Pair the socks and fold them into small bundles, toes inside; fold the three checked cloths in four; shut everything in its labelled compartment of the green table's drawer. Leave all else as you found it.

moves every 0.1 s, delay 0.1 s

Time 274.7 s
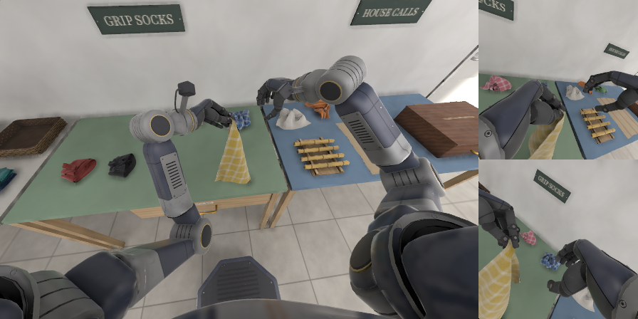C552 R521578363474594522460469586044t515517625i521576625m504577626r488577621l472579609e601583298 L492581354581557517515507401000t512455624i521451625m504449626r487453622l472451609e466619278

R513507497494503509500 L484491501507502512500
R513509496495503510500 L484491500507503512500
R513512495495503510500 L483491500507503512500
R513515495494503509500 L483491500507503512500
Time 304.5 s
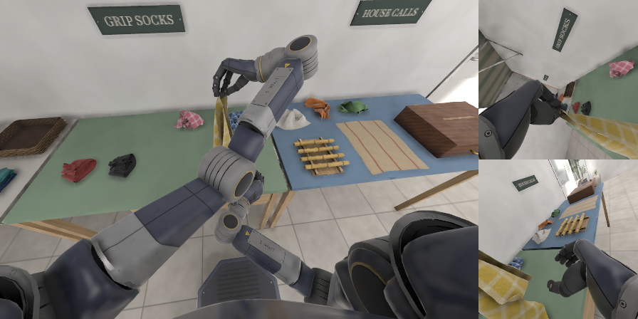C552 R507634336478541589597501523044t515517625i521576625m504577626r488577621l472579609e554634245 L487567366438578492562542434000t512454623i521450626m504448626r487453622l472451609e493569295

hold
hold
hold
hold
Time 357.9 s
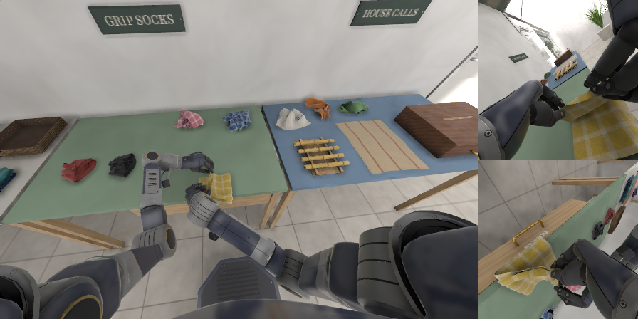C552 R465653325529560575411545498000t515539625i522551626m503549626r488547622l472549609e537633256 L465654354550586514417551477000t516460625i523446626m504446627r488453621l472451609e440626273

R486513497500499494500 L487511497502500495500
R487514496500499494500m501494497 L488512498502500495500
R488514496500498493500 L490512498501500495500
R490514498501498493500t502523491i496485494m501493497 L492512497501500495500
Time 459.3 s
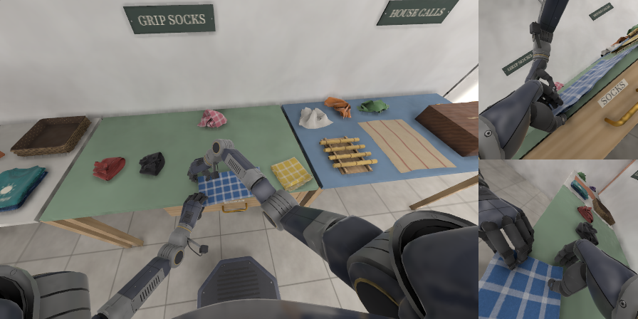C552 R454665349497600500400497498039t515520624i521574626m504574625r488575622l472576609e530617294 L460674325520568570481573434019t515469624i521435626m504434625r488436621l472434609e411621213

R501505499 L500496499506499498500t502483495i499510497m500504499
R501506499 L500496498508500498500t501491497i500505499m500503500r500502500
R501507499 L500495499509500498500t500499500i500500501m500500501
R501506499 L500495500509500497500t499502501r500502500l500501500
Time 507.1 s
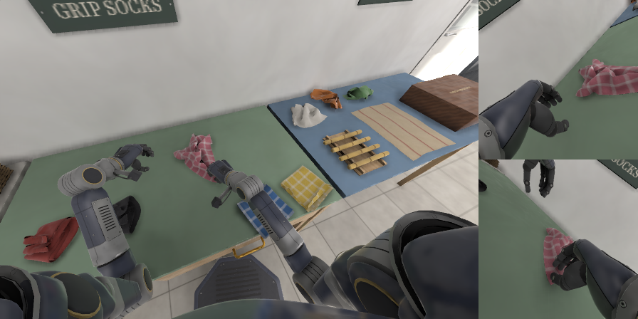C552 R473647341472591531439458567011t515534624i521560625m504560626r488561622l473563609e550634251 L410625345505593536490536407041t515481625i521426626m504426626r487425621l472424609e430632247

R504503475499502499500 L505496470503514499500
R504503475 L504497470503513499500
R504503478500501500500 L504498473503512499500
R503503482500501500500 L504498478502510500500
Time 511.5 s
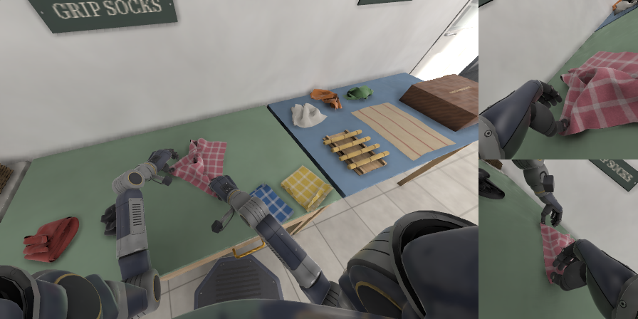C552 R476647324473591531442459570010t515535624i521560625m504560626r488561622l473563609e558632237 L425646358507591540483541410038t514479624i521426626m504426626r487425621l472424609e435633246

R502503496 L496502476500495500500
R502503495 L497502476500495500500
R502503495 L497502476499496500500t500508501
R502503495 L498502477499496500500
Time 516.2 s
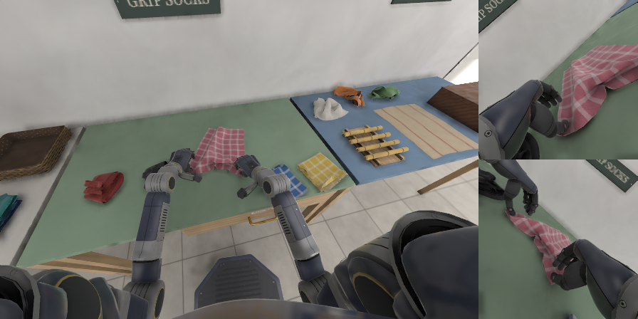C552 R501647351479591535453459578011t515534624i521560625m504560626r488561622l473563609e551634245 L446646361502591541494541409040t515481624i521426626m504426626r487425621l472424609e437634243

R513504513500502500500 L513503518500502499500 B485506510
R512503513500502500500t501491502 L513503518500502499500t500508501 B485506510
R512503514499502499500 L513503518500502500500 B485505509
R512504513 L513503517500502500500 B485505509
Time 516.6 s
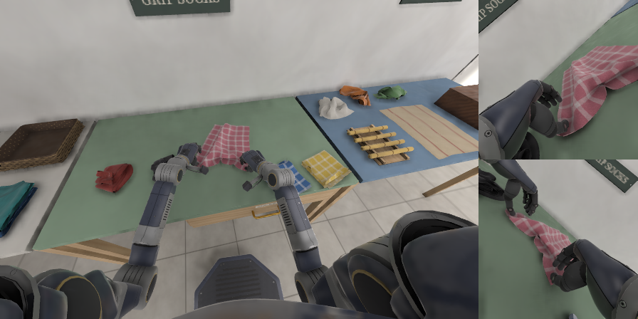C552 R507647358480591536455458579012t515533624i521560625m504560626r488561622l473563609e550634249 L452646369504591541491541409041t515481624i521426626m504426626r487425621l472424609e431631252

R512504513500502500500 L513503516500502500500t499507501 B486505509
R512504512t501493502 L513503515 B486505509
R512504511499501500500 L512503515500501500500 B486505508
R511504510499502500500 L512503514500502500500 B487505508
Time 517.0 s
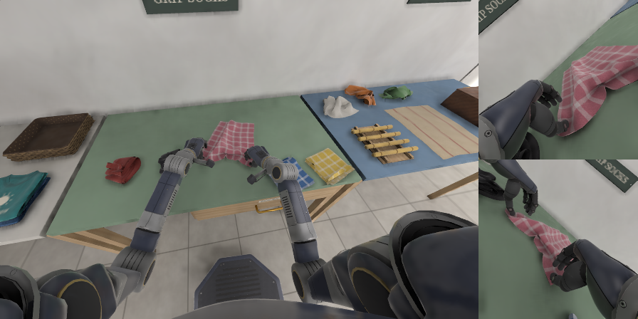C552 R512647364481591537458459581012t515533624i521560625m504560626r488561622l473563609e548634253 L458646377505591541488541409040t515481625i521426626m504426626r487425621l472424609e428629260

R510504510 L511503513 B488505508
R510504510500501500500 L510503512500501500500 B489504507
R509504509500501499500 L510503512500501500500 B489504507
R509504508t501493502 L509503511500501500500 B490504507
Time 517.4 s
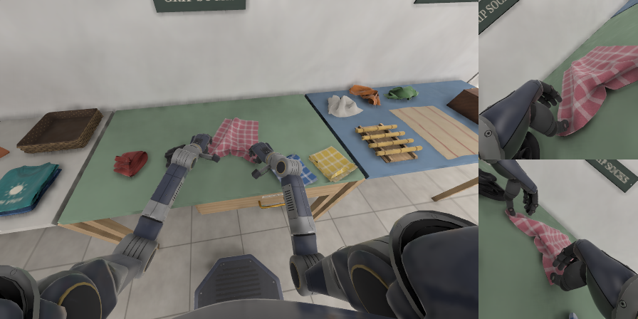C552 R517647369481591537459459582012t515533624i521560625m504560626r488561622l473563609e547634257 L463646383506591541486541410040t515481625i521426626m504426626r487425621l472424609e428626268

R508504507499501500500 L508503509500501500500 B491503506
R506504506 L507503508500501500500t500507500 B492503505
R506504506499501500500 L507503508499501500500 B492503505
R505504505500501500500 L506503507t500506500 B493502504
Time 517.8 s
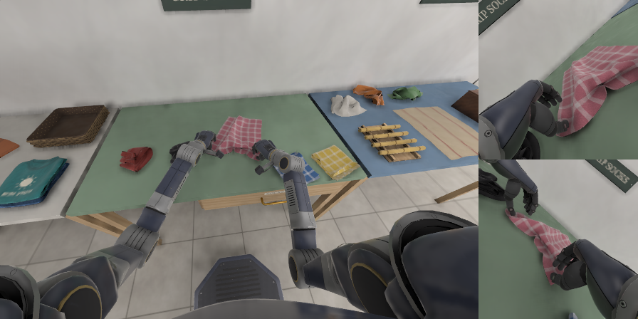C552 R521647373482591537461459582011t515534625i521560625m504560626r488561622l473563609e547633260 L467646388507591541485541410041t515481625i521426626m504426626r487425621l472424609e428624273

R504504503500501500500 L505503505500501500500 B494502503
R504504503 L505503504 B496502503
R503504502 L504503503 B496502503
R502504501 L502503502
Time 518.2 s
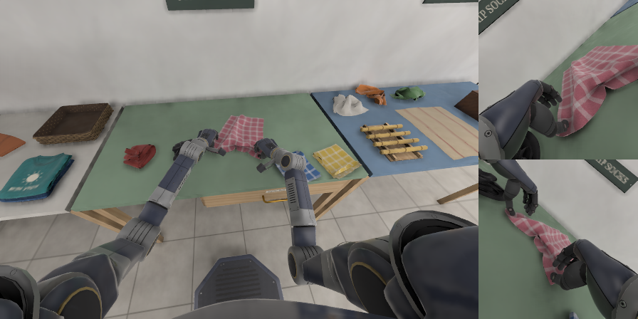C552 R523647375483591537462459583011t515534625i521560625m504560626r488561622l473563609e547633262 L469646391507591540483541410041t515481624i521426626m504426626r487425621l472424609e429622276

R501504500 L501503500 B498500501
Rt502492501 L501503500
Lt500505501
hold
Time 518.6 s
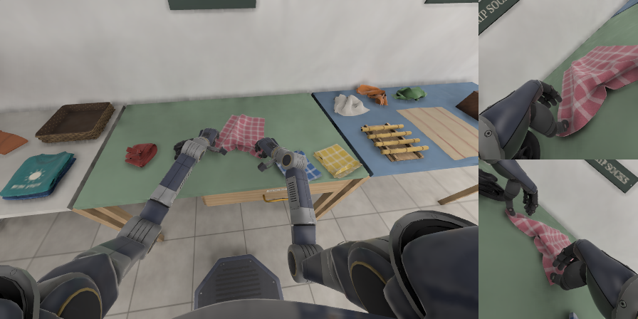C552 R524647376483591537462459583012t515534625i521560625m504560626r488561622l473563609e547633262 L470646392507591540483541410041t515481624i521426626m504426626r487425621l472424609e429621277

R499504499
Rt501493501
Rt500493501 Lt501504500
Lt502504500
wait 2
R500500499500500500500 L500500499
R500501499t500494502 L500501497
R500503498 L500502495
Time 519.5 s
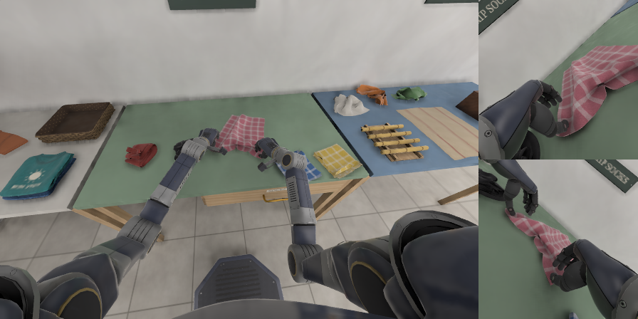C552 R524647376483591537462459583013t516532624i521560625m504560626r488561622l473563609e547633262 L470646391507591540483541410041t515482624i521426626m504426626r487425621l472424609e429621277

R500504496 L499503492
R500505495t500496501 L499503490t501503501
R500504494499501499500 L498503488
R500504491t500494501 L498503485500499500500
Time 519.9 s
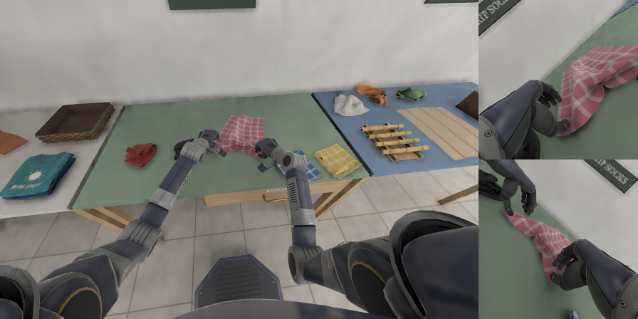C552 R524647375483591538462458583011t515534624i521560625m504560626r488561622l473563609e547633261 L470646389507591540483541410040t516480624i521426626m504426626r487425621l472424609e429623274

R500503489 L498503481t500505500
R501503486499501500500t500492502 L498503477499498500500t500506500
R501503483 L497502474499497500500t499507500
R501503480 L497502472
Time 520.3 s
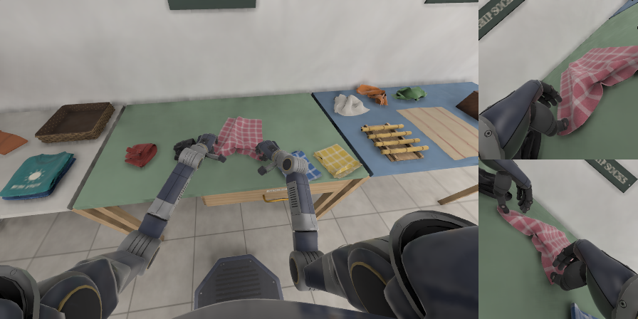C552 R524647371484591537463459584010t515535624i521560625m504560626r488561622l473563609e547634257 L469646381507591541485541410038t516479624i521426626m504426626r487425621l472424609e430627267

R502503479500501500500 L497503471500498500500
R502504479t500492501 L497503470500498500500
R502504479 L497503470499498500500t500507501
R501503480499501500500t499491501 L497503472499498500500
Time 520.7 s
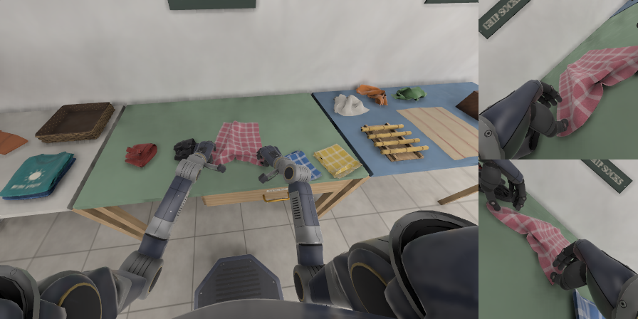C552 R525647363484591538465459584010t515535624i521560625m504560626r488561622l473563609e549634249 L468646370506591541488542410039t515479624i521426626m504426626r487425621l472424609e434631255

R501503482 L497503474499498500500
R501503482 L497503475499498500500
R501503482499501500500 L496503476500497501500
R501503482t500492502 L496503476
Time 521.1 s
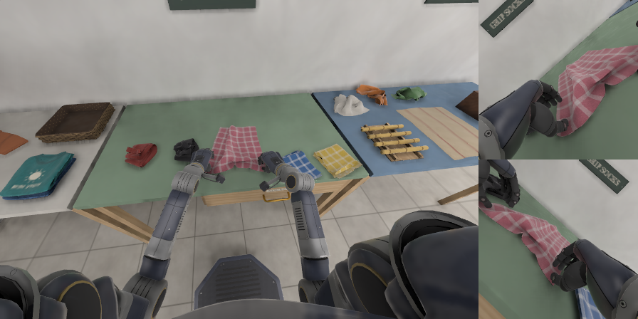C552 R526647356485591538466459585011t515534624i521560625m504560626r488561622l473563609e551634241 L467646359505591541490541409039t515479624i521426626m504426626r487425621l472424609e439634243

R501503482500501500500 L496503475499498500500t499508501
R501503483t501492502 L496503476499498500500
R501504483499501500500 L496503476499498500500t499509501
R501504483 L495503476499498500500
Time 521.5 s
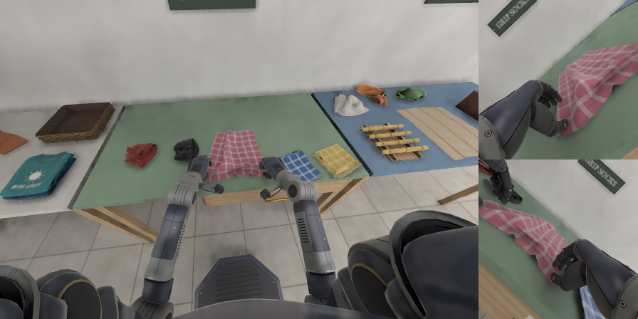C552 R527647349485591539468459585012t514533624i521560625m504560626r488561622l473563609e552632234 L465646349503591541493541409039t515479624i521426626m504426626r487425621l472424609e446634231

R502504482499501499500 L495503477500498500500
R501503482 L496503477500498500500t500509500
R501503484499501500500 L496504478499498500500
R501503487 L496504482499498500500t500509500e516492481
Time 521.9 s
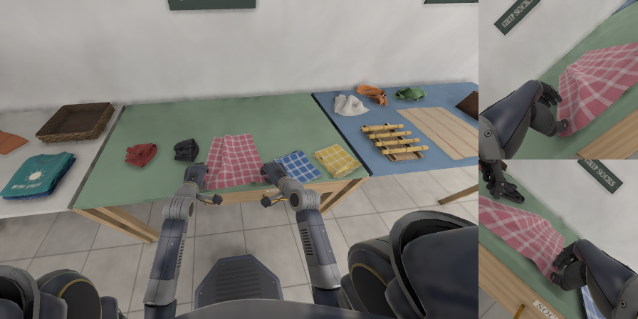C552 R527647342486591538469459586011t515534624i521560625m504560626r488561622l473563609e554630226 L463646339502591542496542409039t515480624i521426626m504426626r487425621l472424609e453631220

R500504490 L497503487
R500504494500500500500 L498503493
L499503497t500509501
hold
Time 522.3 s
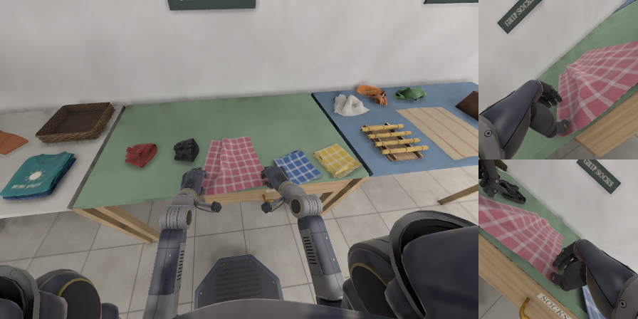C552 R528647338486591539470459586011t515534624i521560625m504560626r488561622l473563609e554628222 L462646334502591541497541409040t515481624i521426626m504426626r487425621l472424609e457629214

hold
R499501500t500489502i500502500m500502500r500502500l500502500 L500501499t500510501i500498500m500498500r500498500l500497500
R499497502500500500500t500479502i500511500m500511500r500509500l500509500 L500498499500500500500t500517500i500493500m500493500r500493500l500493500
R499494503501500500500t500469500i500518500m500516500r500518500l499517500 L500495499501500500500t500517500
R498492502501500500500t500468498i500518500r500516500l500516500 L500493499502500500500t500514500l500496500
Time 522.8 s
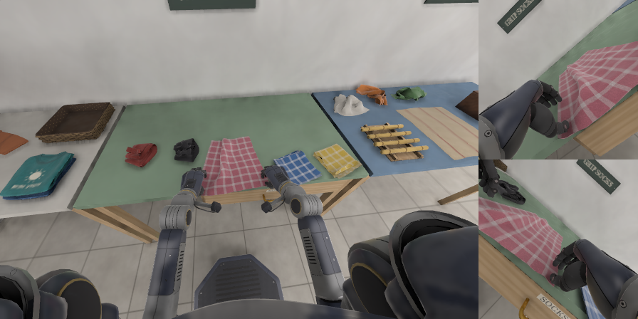C552 R527646338486591539470459586020t515528625i521563625m504564626r488564622l473566609e554629222 L462645334501591541497541409047t515485625i521423626m504423626r487423621l472420609e457629214

R498493500501500501500t500474497m500511500r500511500l500512500 L500493498
R499492500503500501500t500497499r500505500 L499493498503500500500t500495500
R500495497505500501500t500511501 L499496495505500500500t500490500
R500497493507500502500t500514501 L499499489507500500500t500490500
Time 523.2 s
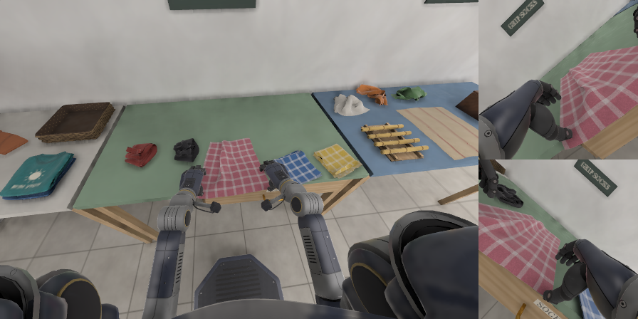C552 R527643339486590541470456585067t515498623i521581625m504580626r487581622l472584610e554629223 L462642333501590544497544410064t515498625i521419626m504419626r487419621l472416609e458628213

R501498488508500503500 L498500482509500500500
R502499486509500504500 L497500479510500500500
R502501489510500504500 L496501482510500500500
R501504493510500503500 L497504489510500500500
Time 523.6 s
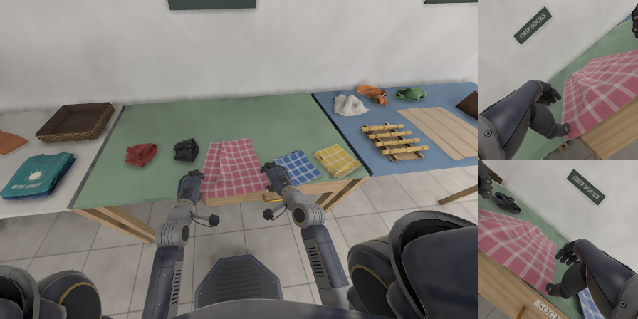C552 R527642336482584551472446579055t515511624i521581625m504581626r487582622l472584610e558624214 L461642327502584555497555416054t515488625i521419626m504419626r487418621l472416609e460622201

R501511498509500503500 L498512495510499500500
R501518501508500503500 L498518499509499500500
R501520502507500503500 L498519500507500499500
R501518502506500502500 L499518500506500500500
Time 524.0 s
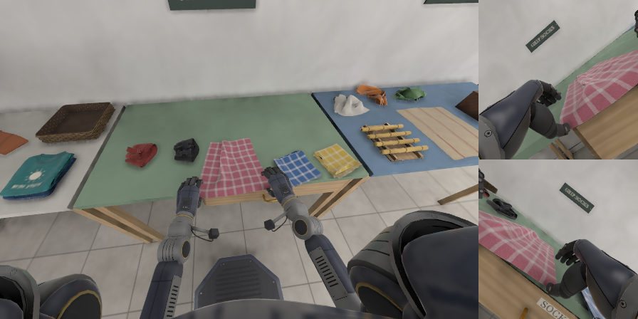C552 R528646335478575562475434571054t515512624i521581625m504581626r487582622l472584610e573619212 L460646325501575566498566425054t515488625i521419626m504419626r487418621l472416609e454619195

R500514501504500501500 L500515500504500500500
R499511499 L500512500
R499509499 L499509499
R499507499 L499508499
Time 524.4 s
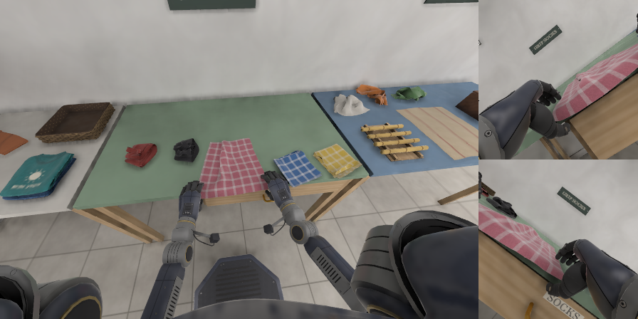C552 R528653335476571567476429567054t515512624i521581625m504581626r487582622l472584610e583618218 L460653325502570571498571430054t515488625i521419626m504419626r487418621l472416609e450620195

R499505500 L500505500
R499503500 L500503500
hold
R500501499
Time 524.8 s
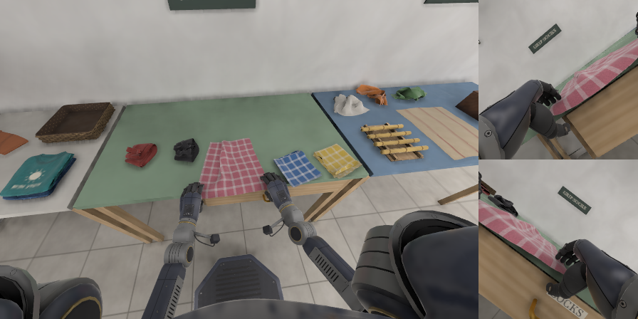C552 R528655336476571567476429567055t515512624i521581625m504581626r487582622l472584610e584618219 L460655325502571571498571429054t515488625i521419626m504419626r487418621l472416609e450620196

hold
Rm500500499 Li499500500
Rm500499499
hold
L500501500i500501499m500500499
R500501500 L499501500
Ri499499500
Rm500498500 Li500501500
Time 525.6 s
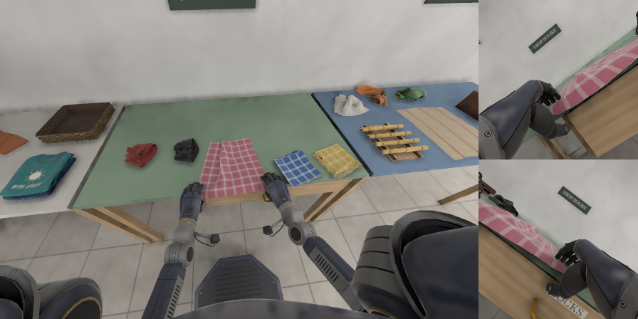C552 R528655335476571567476429567055t515512624i521582625m504582625r487582622l472584610e584618219 L459655325502571571498571430055t515488625i521418625m504418625r487418621l472416609e450621196

hold
hold
R500501497502500501500 L500501498502500500500
R500502494504500502500i500498500m500498501 L500502496505500500500i500501501
R500503493505500502500 L500503495506500500500m500501501
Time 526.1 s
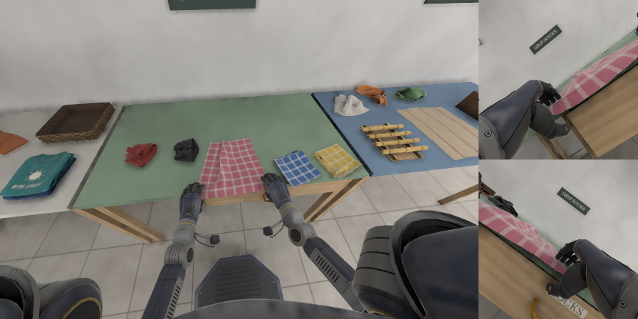C552 R528655335476569568477428565055t515512624i520582625m504582625r487582622l472584610e585618220 L459656325502569572498573431055t515488625i521418625m504418625r487418621l472416609e450620196

R500503493505500502500m500497500 L500502495506500500500
R500503493505500501500i501498500e509496506 L500502495505500500500i500502500
R500503493505500501500 L500503496505500499500
R500503493505500502500m500496500 L500503496506500499500i500502500
